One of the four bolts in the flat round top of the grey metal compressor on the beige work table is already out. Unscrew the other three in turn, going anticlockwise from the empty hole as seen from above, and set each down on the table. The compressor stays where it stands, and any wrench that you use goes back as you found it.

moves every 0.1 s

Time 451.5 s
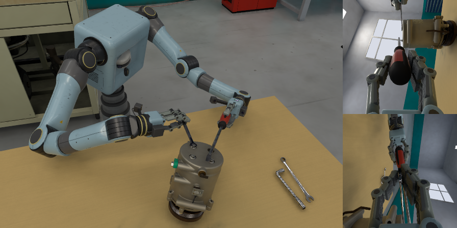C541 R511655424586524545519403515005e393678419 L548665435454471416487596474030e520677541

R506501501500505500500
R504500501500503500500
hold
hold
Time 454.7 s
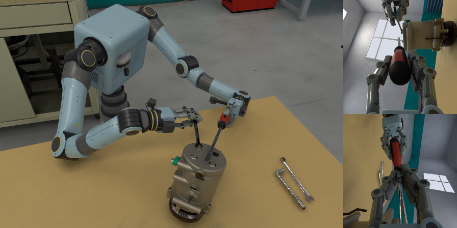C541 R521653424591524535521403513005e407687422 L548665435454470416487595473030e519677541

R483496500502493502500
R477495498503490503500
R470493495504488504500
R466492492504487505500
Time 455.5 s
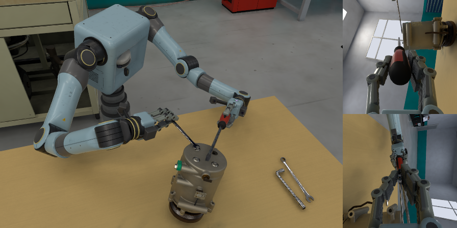C541 R498648418572528563527405512005e399674416 L548665435454470416487595473030e519677541

R472488474500495504500
R476489472499499503500
R480490471498501502500
R484491472497502501500
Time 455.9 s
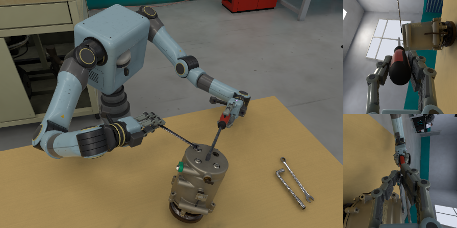C541 R488643407568532566530406515005e400668414 L548665435454470416487595473030e519677541

R488492475497503501500
R492493478497503501500
R495494481497504500500
R497496485498503500500
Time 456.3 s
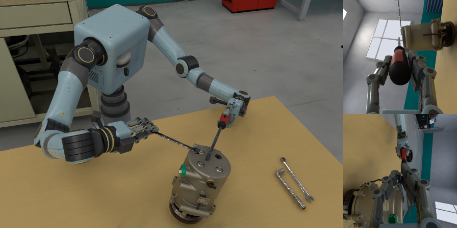C541 R484641397570535562531407517005e403665413 L548665435454470416487595473030e519677541

R497497489498503500500
R498498493
R499498496
hold
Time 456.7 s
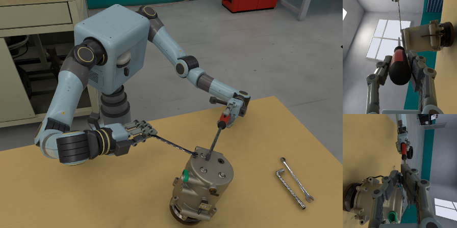C541 R484640394572536560531407518005e404664413 L548665435454470416487595473030e519677541

hold
hold
R503495501500502500500
R506491502501505500500
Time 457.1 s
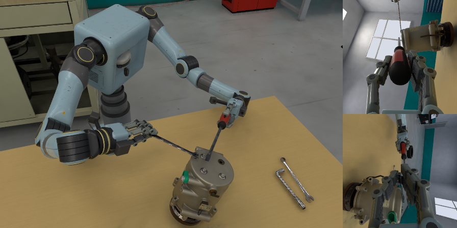C541 R484639394572536559532407518005e404664413 L548665435454470416487595473030e519677541

R511489503502510500500
R514490503503515500500
R516493501503518500500
R517495501503518499500
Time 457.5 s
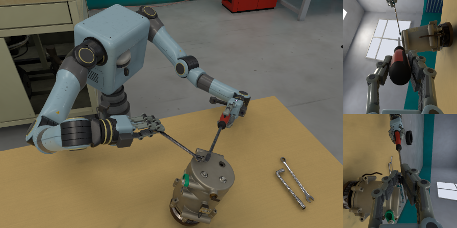C541 R490636395583534544535407507005e397663413 L548665435454470416487595473030e519677541

R514498500503516498500
R511501500503513498500
R506504500502508499500
R503505500501505500500
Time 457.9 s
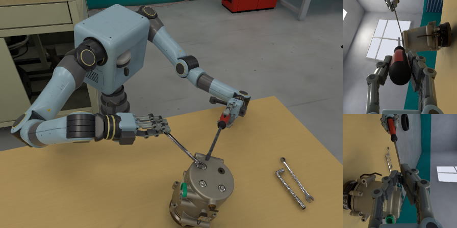C541 R495637395589532532534406498005e387659415 L548665435454470416487595473030e519677541

hold
R499501500
hold
hold
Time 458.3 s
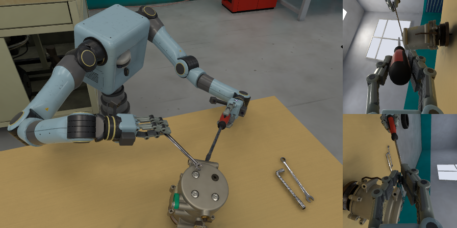C541 R495638394590532531534406498005e385657415 L548666435454470416487595473030e519677541

hold
hold
hold
hold
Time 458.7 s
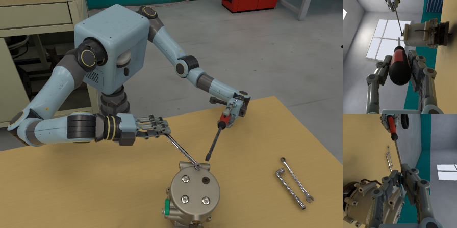C541 R495637394590532531534406498005e385657415 L548665435454470416487595473030e519677541

hold
hold
hold
hold
